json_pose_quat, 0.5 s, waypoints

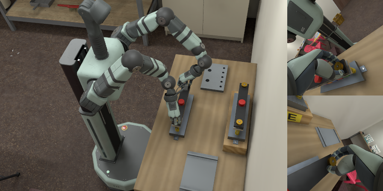R 436 -118 130, 0 1 -100, 39 -92 -1, 23, tips 11 21 104, 20 58 105, 4 55 105, -8 36 47. L 436 106 133, 1 0 -100, 95 31 1, 24, tips 12 -20 105, 20 -56 105, 6 -57 105, -9 -36 47. Base. Camera 685 -955 1461, -27 56 -78, 95 28 -13
{"right": {"position": [0.436, -0.118, 0.130], "rotation": [0.004, -0.980, -0.199, 0.000], "gripper": 0.023, "thumb": [0.011, 0.021, 0.104], "index": [0.020, 0.058, 0.105], "middle": [0.004, 0.055, 0.105], "ring": [-0.008, 0.036, 0.047]}, "left": {"position": [0.436, 0.106, 0.133], "rotation": [0.002, 0.587, 0.810, 0.004], "gripper": 0.024, "thumb": [0.012, -0.020, 0.105], "index": [0.020, -0.056, 0.105], "middle": [0.006, -0.057, 0.105], "ring": [-0.009, -0.036, 0.047]}, "base": [0.000, 0.000, 0.000]}

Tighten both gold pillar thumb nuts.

{"right": {"position": [0.437, -0.116, 0.131], "rotation": [0.005, -0.795, -0.606, 0.000], "gripper": 0.038, "thumb": [0.012, 0.014, 0.104], "index": [0.020, 0.067, 0.105], "middle": [0.005, 0.064, 0.105], "ring": [-0.008, 0.034, 0.053]}, "left": {"position": [0.436, 0.108, 0.133], "rotation": [0.000, 0.174, 0.985, -0.001], "gripper": 0.037, "thumb": [0.012, -0.015, 0.105], "index": [0.020, -0.064, 0.105], "middle": [0.005, -0.063, 0.105], "ring": [-0.008, -0.034, 0.054]}}
